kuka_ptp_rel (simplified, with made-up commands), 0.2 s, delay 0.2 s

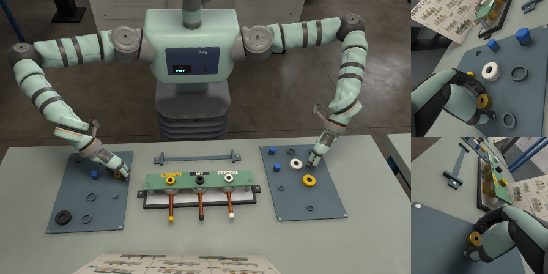R joints 77 89 -76 113 123 -46 -18, 476 -253 20, 0 0 -100, 48 88 0, 37, tips 13 15 104, 20 64 105, 5 64 105. L joints 68 107 -77 114 123 -35 -16, 457 386 19, 0 -1 -100, -82 58 0, 38, tips 13 -14 105, 20 -64 106, 6 -64 105. Torso joints 196. Base. Camera 988 -31 771, -65 7 -75, 7 100 2

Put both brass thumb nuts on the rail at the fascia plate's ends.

R: GRIP(24.9)
R: SET_thumb({thumb_x 0.1, thumb_y 1.7, thumb_z 0.0})
R: SET_index({index_x 0.0, index_y -3.1, index_z 0.0})
R: SET_middle({middle_x 0.0, middle_y -2.3, middle_z 0.0})
L: GRIP(23.1)
L: SET_thumb({thumb_x 0.1, thumb_y -2.6, thumb_z 0.0})
L: SET_index({index_x 0.0, index_y 3.5, index_z 0.0})
L: SET_middle({middle_x 0.0, middle_y 2.7, middle_z 0.0})
